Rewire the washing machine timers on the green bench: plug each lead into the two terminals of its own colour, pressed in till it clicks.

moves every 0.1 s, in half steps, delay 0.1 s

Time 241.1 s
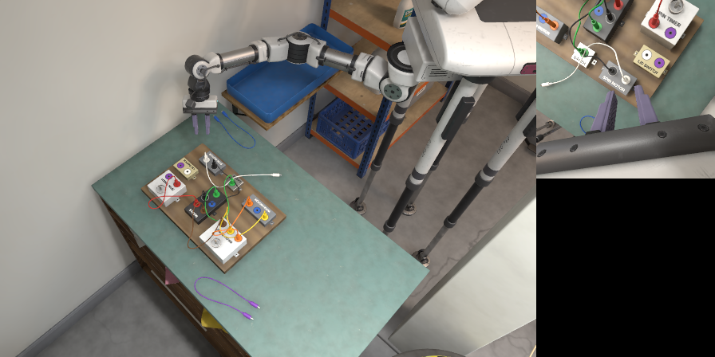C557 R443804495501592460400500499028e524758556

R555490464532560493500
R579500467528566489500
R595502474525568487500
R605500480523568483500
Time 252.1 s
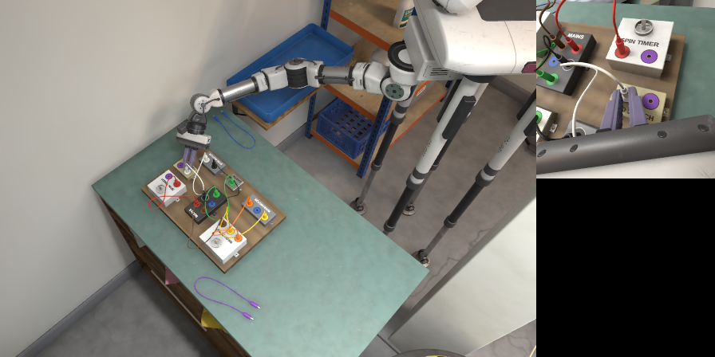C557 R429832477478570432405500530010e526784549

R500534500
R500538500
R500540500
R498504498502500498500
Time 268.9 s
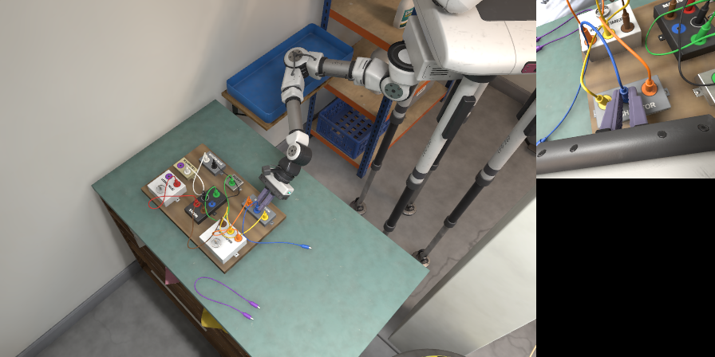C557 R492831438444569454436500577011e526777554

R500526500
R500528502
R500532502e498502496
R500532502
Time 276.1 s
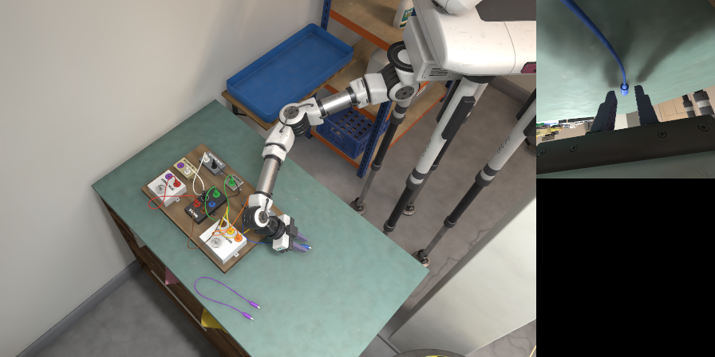C557 R533843409571571494508500600028e522784495

R500512500
R500512500
R500498500
hold
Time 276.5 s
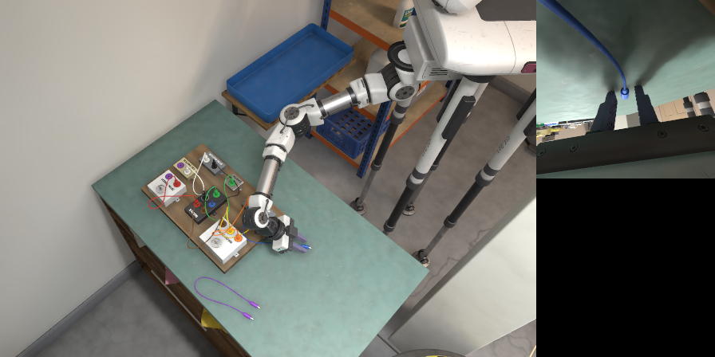C557 R532844409571571494508500600028e522785495

hold
hold
hold
hold
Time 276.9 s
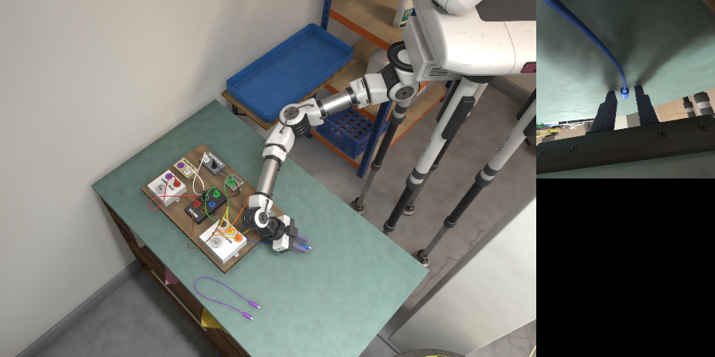C557 R533844409570571494508500600028e522785495

R500498498
R500500498500500500472
hold
hold
hold
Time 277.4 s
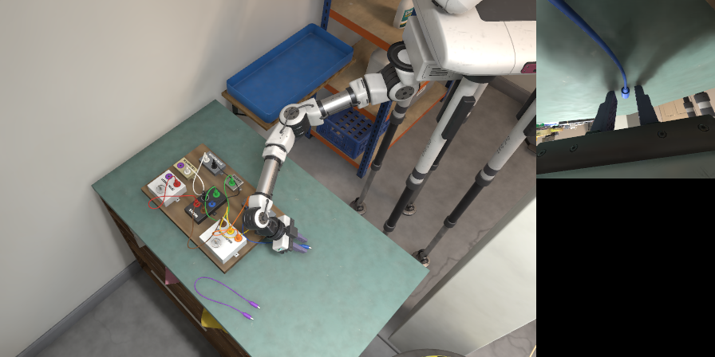C557 R532844408570571494508500600022e522785495

hold
hold
R500498500
R500486500
R500470500500500502500
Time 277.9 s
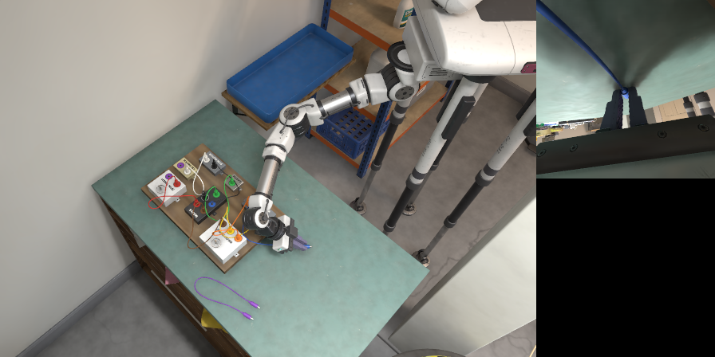C557 R533843408570571494508500600010e522785495

R500444500500500506500
R500418500500500508500
R500394500501500514500
R500380502503500518500
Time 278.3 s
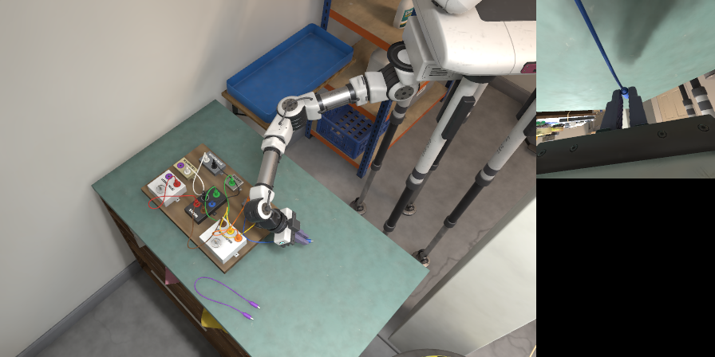C557 R532829408567574494508500600010e519778497

R490380506503500524500
R478390511503500530500
R453416522504500538500
R427442531504500546500
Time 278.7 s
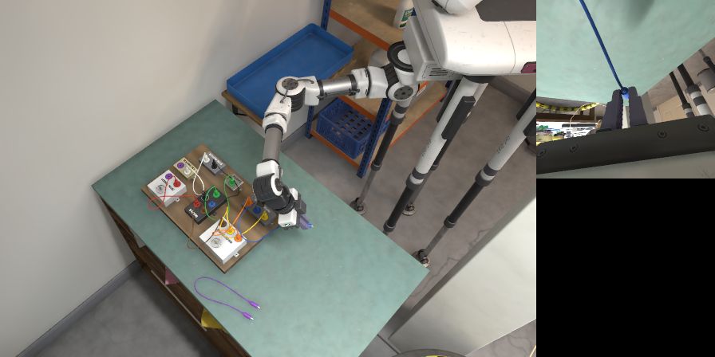C557 R529804410550587496508500600010e516759501

R404470540504500552500
R386490549504500558500
R376500551505500562500e504452544
R374504553505500562500
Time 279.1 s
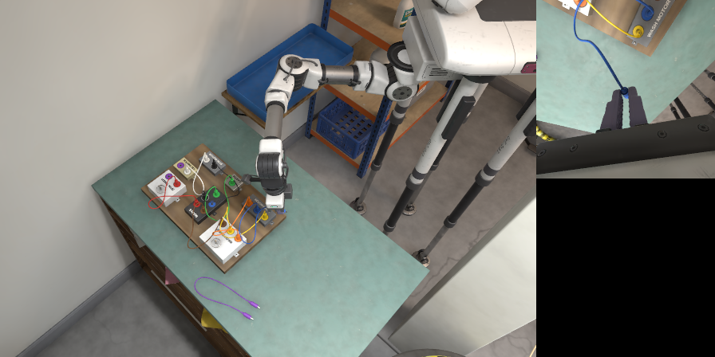C557 R507798420512599499508500600010e516744508

R374504551505500562500
R374504551505500562500
R374504551505500562500
R376506551504500560500
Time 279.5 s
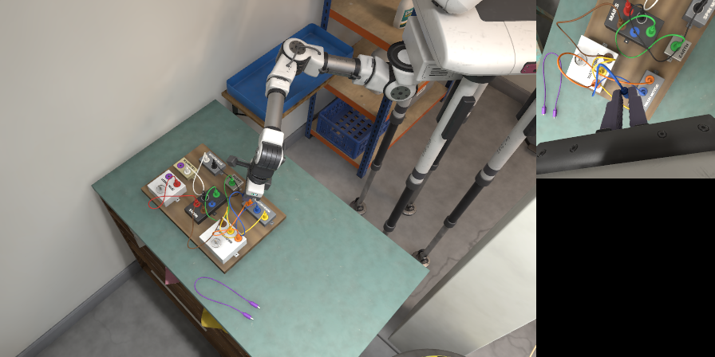C557 R479799431466594503508500600010e518735517

R388520547504500554500
R407540538502500546500
R435566525501500534500
R461586516501500520500
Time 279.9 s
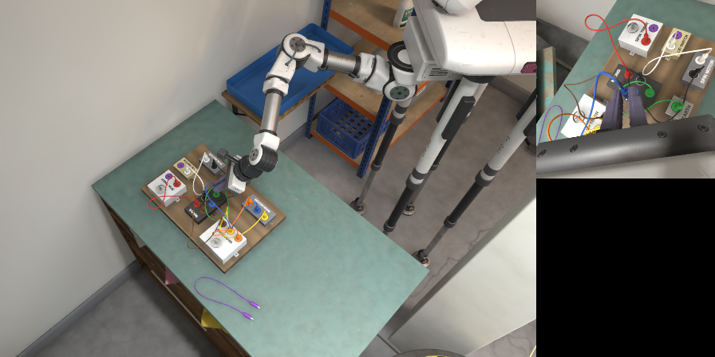C557 R457805441434575505508500600010e518735522

R482592507500500510500
R494584500
R500558498
R502534500
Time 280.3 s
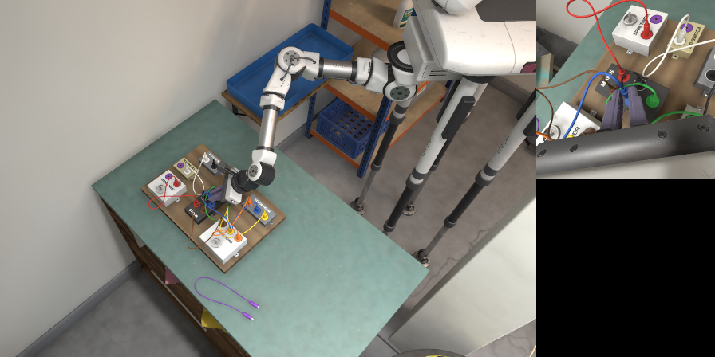C557 R453823442429570506508500600010e516746520

R502516500
hold
hold
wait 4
R500502500
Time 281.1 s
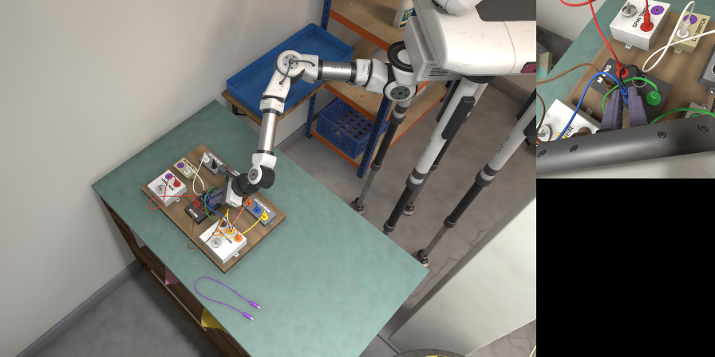C557 R453826442429570505508500600010e516748519

hold
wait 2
R502500498
R504500494
R506500490
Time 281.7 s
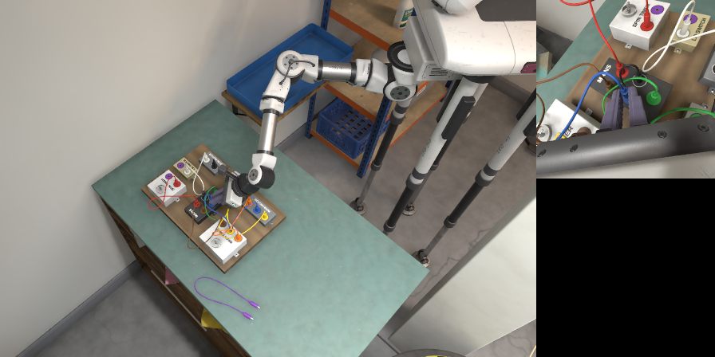C557 R453826442429570505508500600010e515749519

R504500490
R502504494
R502510498
R500510502
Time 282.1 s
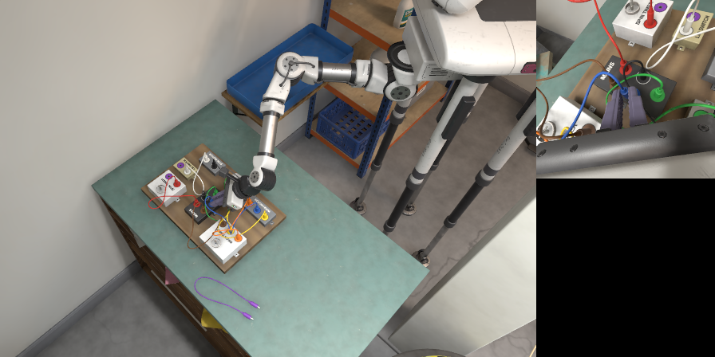C557 R454826440429570505508500600010e515749517

R498506504
R496502506
R496500510
R497500512
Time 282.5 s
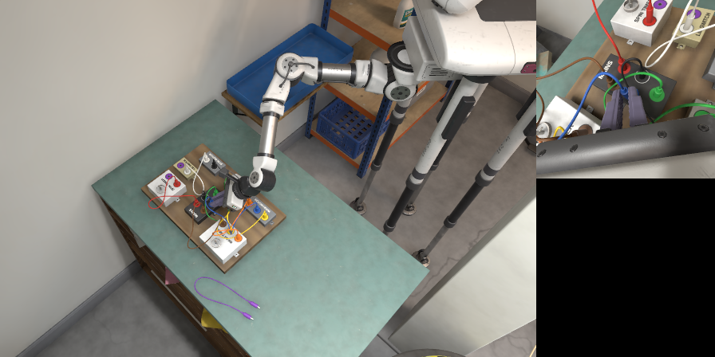C557 R454828441429570505508500600010e515750518

R496500508
R498500504
R500502502
R500508500
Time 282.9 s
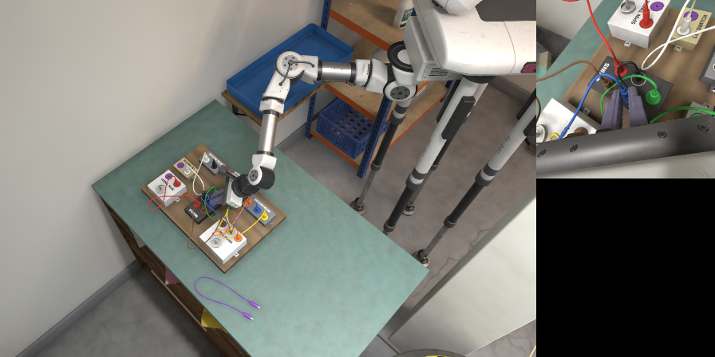C557 R453828442429570505508500600010e515750519

R500512500
R500514500
R500518500
R500520500
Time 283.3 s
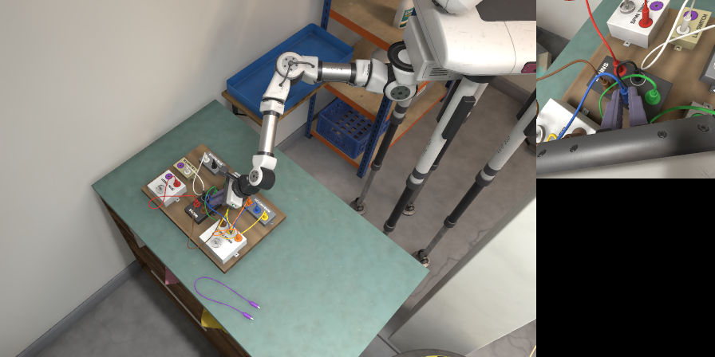C557 R453829443429570505508500600010e515751519

R500524500
R500528500
R500530500
R500528500
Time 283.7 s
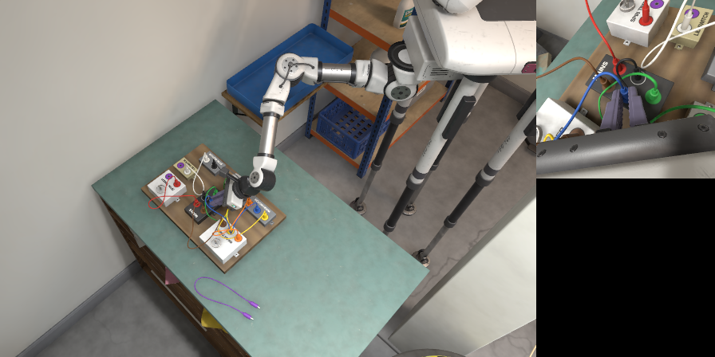C557 R453830443428569506508500600010e515752519

R500532500500500496500
R500536500
R500538500
R496504498500500500500
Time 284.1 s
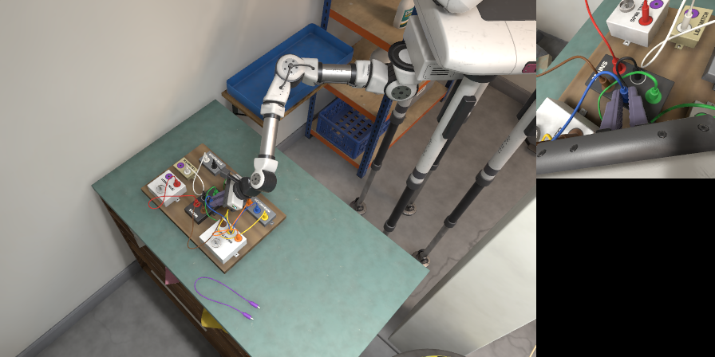C557 R453831443427568506508500600011e515753518

hold
hold
hold
hold
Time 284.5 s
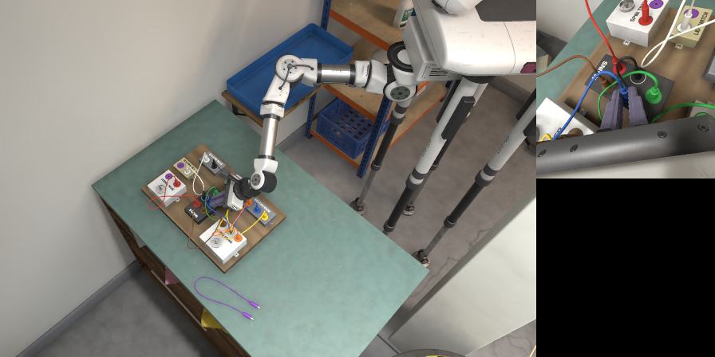C557 R453831442427568506509500600010e515752518

hold
R500502500500500500500
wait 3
R498502500500500500511
hold
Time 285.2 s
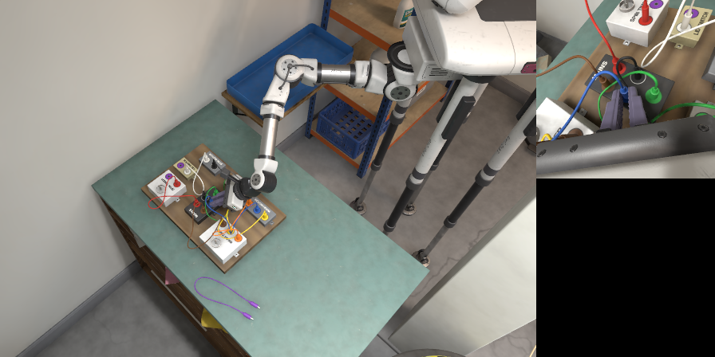C557 R453831442426567506509500600010e515752518

hold
hold
hold
hold
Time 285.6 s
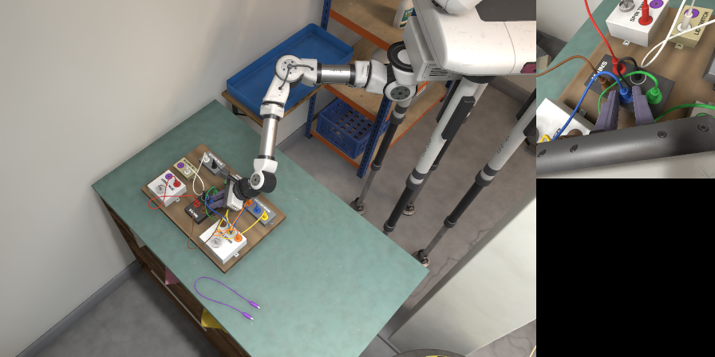C557 R453831443427568506509500600021e515752518

R502498500
R506494498
R512486498500500498500
R520468499500500494500
R528450499500500488500
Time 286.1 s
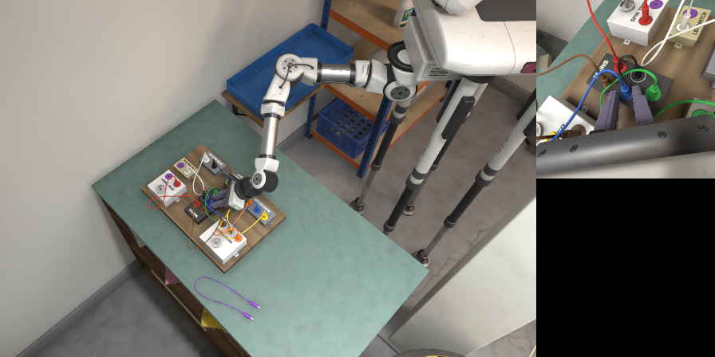C557 R455829442427568506509500600021e515752519

R530426499497500476500
R526406499497500464507
R518400499498500458500
R512406498496498458500
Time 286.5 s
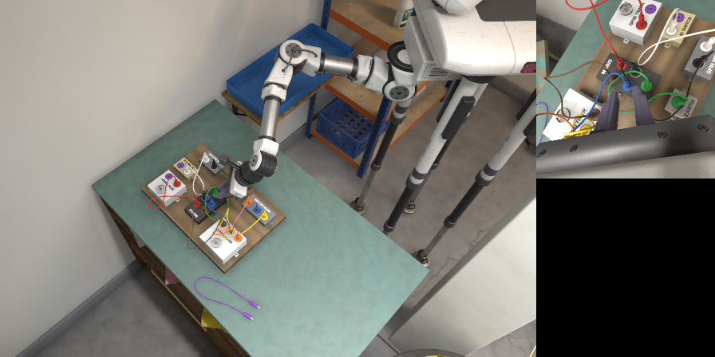C557 R460814442439579505509500600021e517742523

R506426498497498466500
R504450500499500478500
R502476500500500488500
R500492500
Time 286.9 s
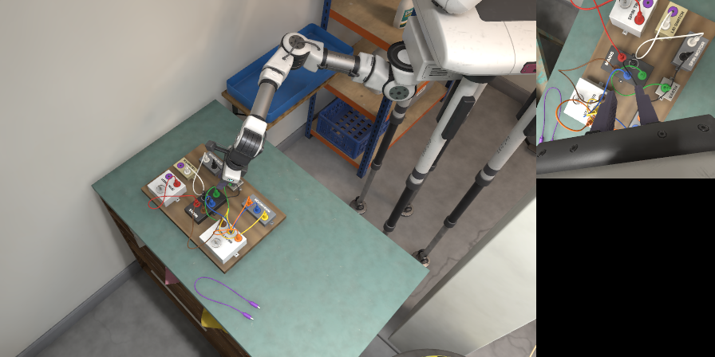C557 R462797442462592503508500600028e518736524

hold
hold
hold
B505502500
B517507500
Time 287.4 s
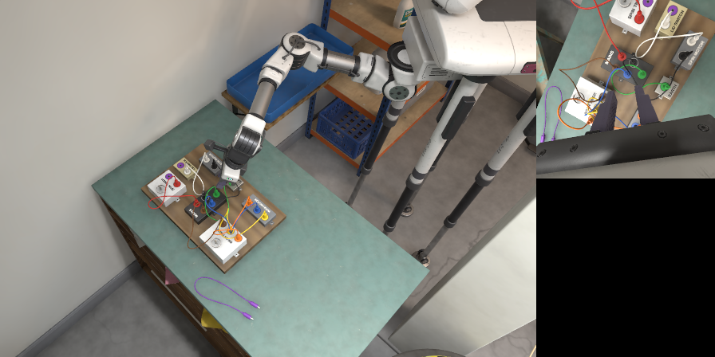C557 R462797442463593503508500600028e518736524

B530513500
R494508496 B542517500
B550520500
B554522499
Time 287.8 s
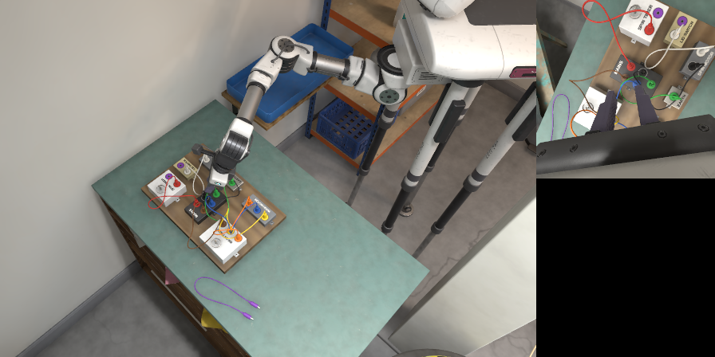C557 R451797436462593503508500600028e507736518

B554522499
B551521500
B543518500
B532513500
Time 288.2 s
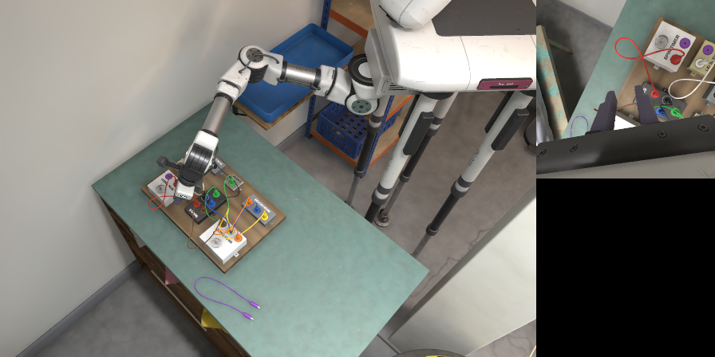C557 R428797425463593503508500600028e484736507

B519508500
hold
hold
R514494491500504494500 B500500500
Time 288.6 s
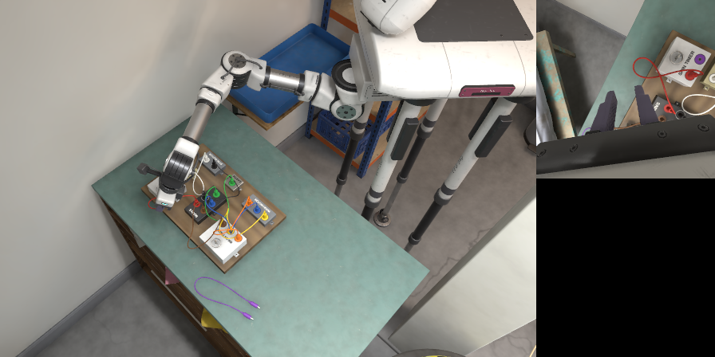C557 R418797421463593503508500600028e474736503

R523496477500508488500
R538502456497512478500
R558504440495516470500
R575500427493520464500
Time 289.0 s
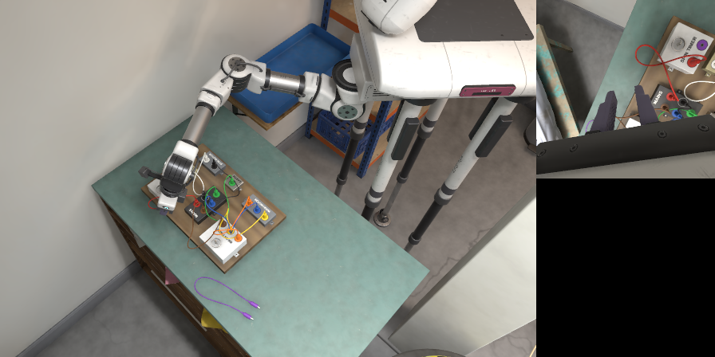C557 R423797416472596504514500599028e474737498

R583500414492522462500
R586504410490522462500
R588502410491520464500
R586504412489518468500
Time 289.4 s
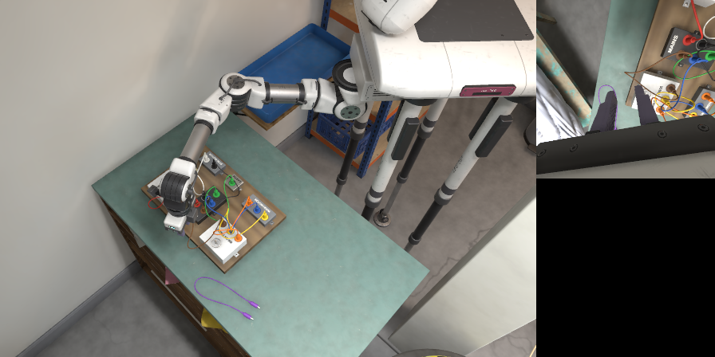C557 R441797398499600500529500596028e474741482

R586504412489516472500
R584512412489516474500
R583520414489514478500
R579534419491510482500
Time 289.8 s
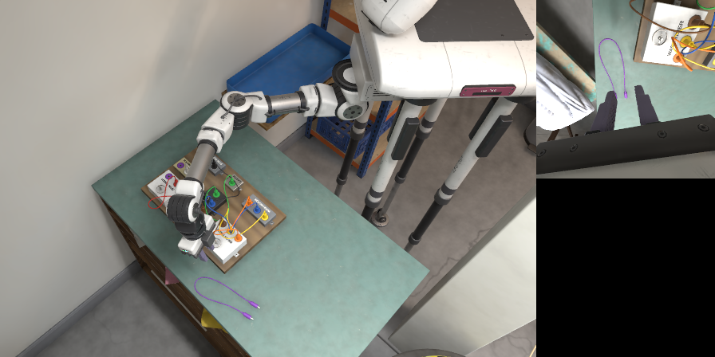C557 R460798379520598491542500591028e476747470

R577546421491508484500
R573558423494508488500
R567568431494506490500
R556580444496504492500
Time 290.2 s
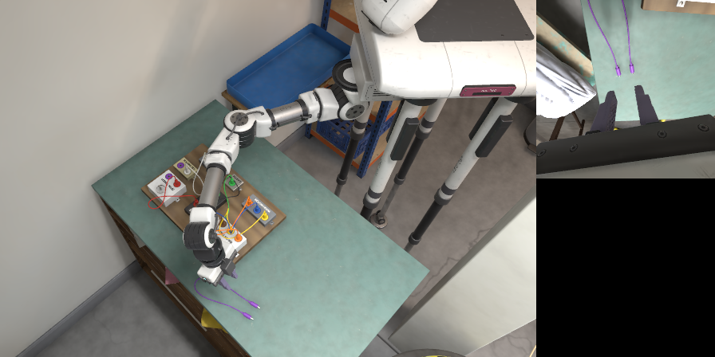C557 R476808361530594484548500588028e479755459

R540588456496504496500
R525588473
R511582488498502498500
R504562494
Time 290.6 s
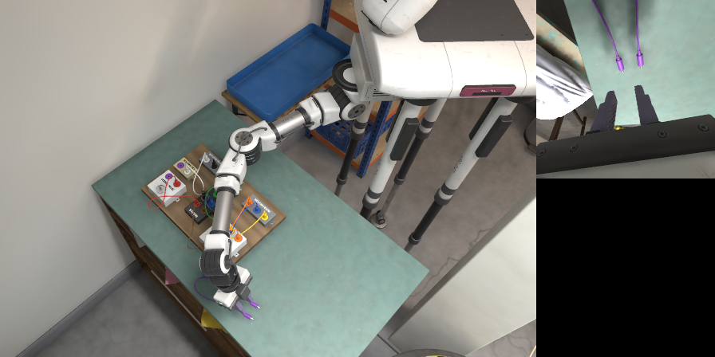C557 R486827351533592481550500586028e483765451

R500542498500500500500
R500520500
hold
hold
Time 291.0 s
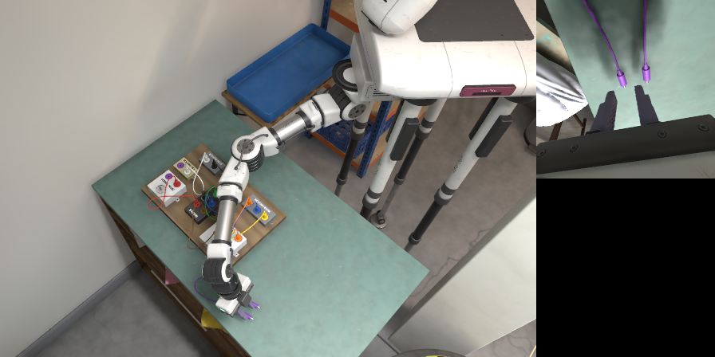C557 R486836351534592480551500586028e485771450

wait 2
R500500500
R498502500496500494500
R498506500491500486500
R496508500491502484500
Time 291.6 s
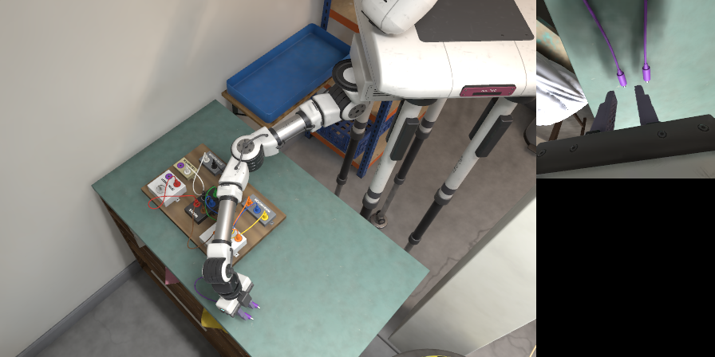C557 R487837351535591479550500586028e485771451

R498508500491502484500
R498506500489500482500
R498508500489500482500
R498508500489500482500
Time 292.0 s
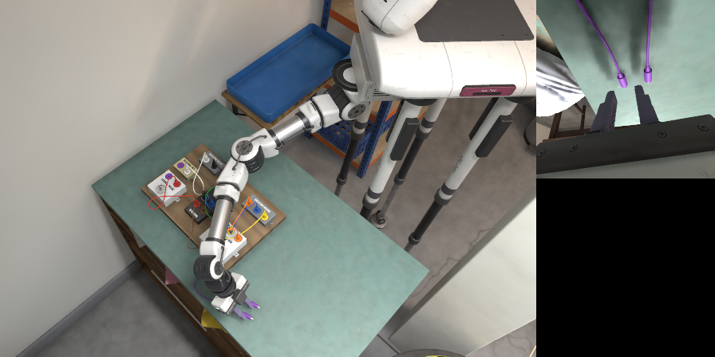C557 R486838351544586473551500586028e484777453

R500508500489502482500
R498506498489502482500
R496506498489500482500
R500508500494500488500
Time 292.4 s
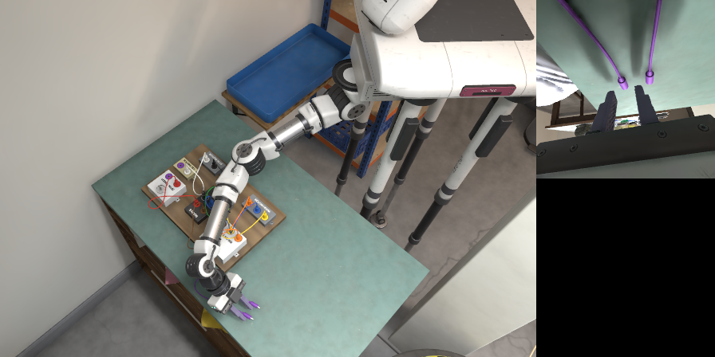C557 R486840351555576466552500586028e485782454

R500510500498500494500
R500512500
R502512500
R500512500
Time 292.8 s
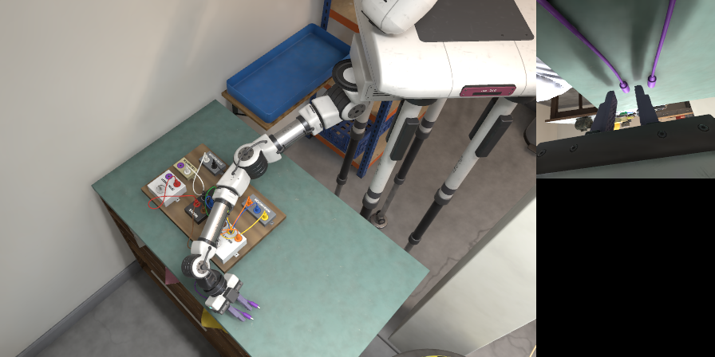C557 R486842350561570463552500586028e487785453

R500512500
R500512500
R500512500
R500498500
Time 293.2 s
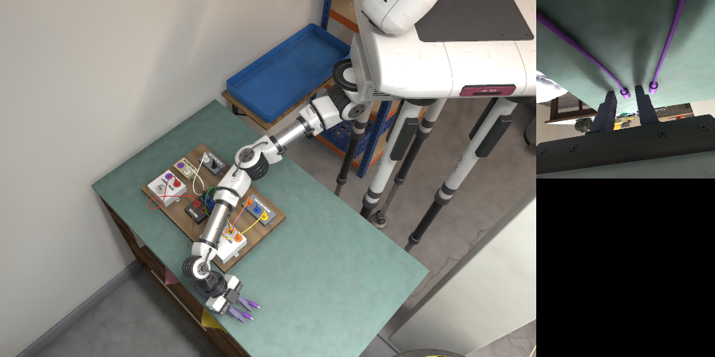C557 R486844350561570463552500586028e488786452

hold
hold
hold
hold
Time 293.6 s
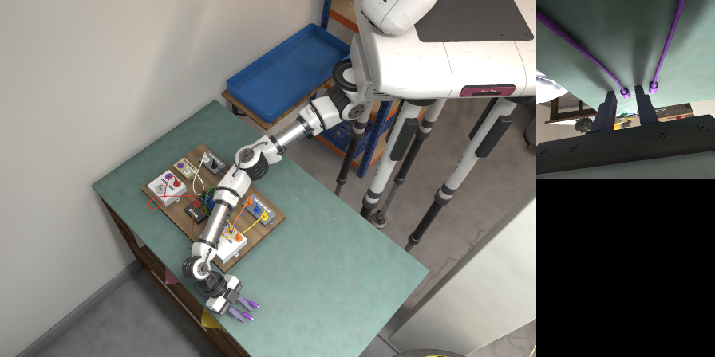C557 R486844350561571463552500586028e487786453

hold
hold
R502500498500500500472
hold
hold
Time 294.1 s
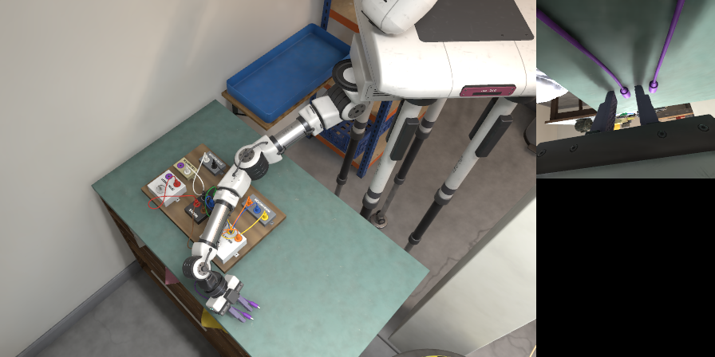C557 R486844350561571463552500586028e487786453

hold
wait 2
R500498500
R500486500
R500470502
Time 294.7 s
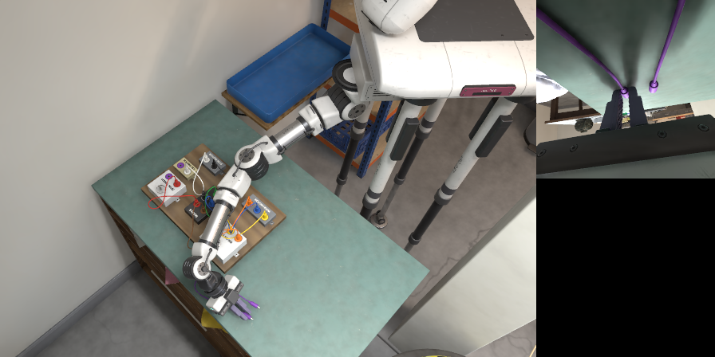C557 R486844350561571463552500586011e487786452

R502444504500502502500
R504418504500506502500
R504392506502508502500
R506376510502510502500
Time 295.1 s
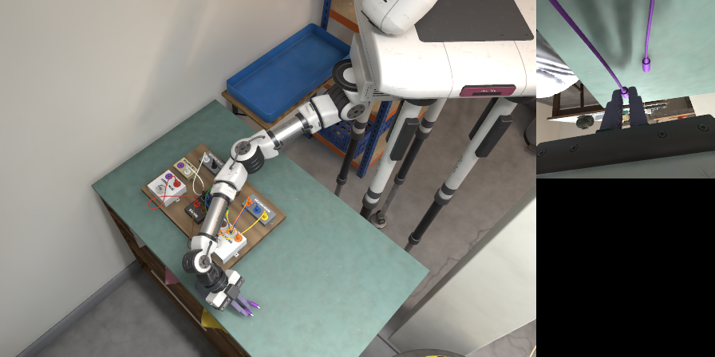C557 R486832351559571462554501584011e483781457

R508368512502512504500
R508366512504514504500
R510366510504514504500
R510366510504514504500
